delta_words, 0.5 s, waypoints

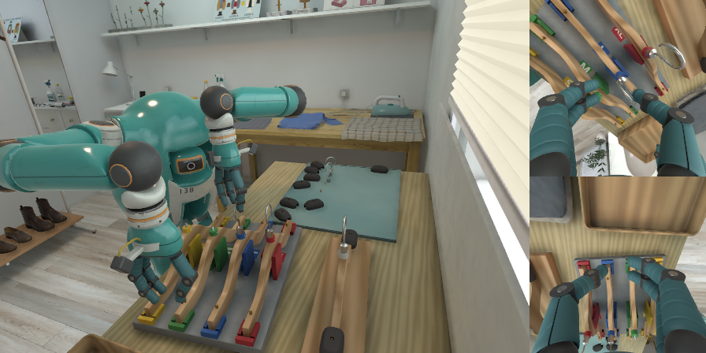R -193 389 424, 0 100 1, -96 0 28, 27, tips 0 -22 146, 12 21 147, -12 22 147. L -97 356 675, 7 99 -13, 49 -14 -86, 47, tips 0 30 145, 12 -34 146, -12 -34 146. Base. Camera 563, -3 40 92, 100 7 0

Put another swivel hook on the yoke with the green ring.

R right 0 open 1t500500500i500500500m500500500 L right 36 up 17 away 33 tipaway 1 close 11t500496501i500508500m500507500 B500500500
